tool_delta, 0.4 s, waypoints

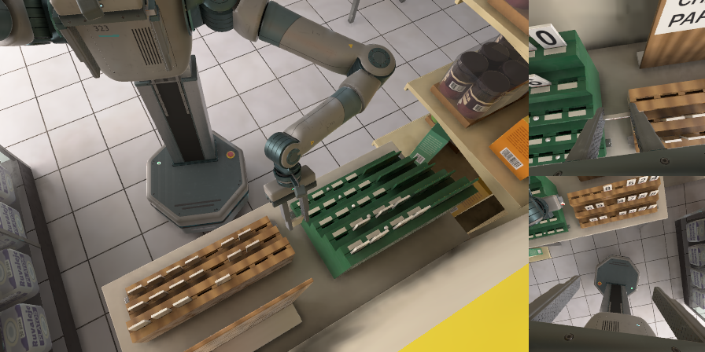R -252 507 478, 0 100 0, -99 0 -14, 128. L 106 923 298, 20 90 -38, -88 0 -48, 43. Base. Camera 1150, 1 90 43, 100 -1 0

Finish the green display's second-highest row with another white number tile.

R500501500500500500500 L582408491500501500490 B500500500
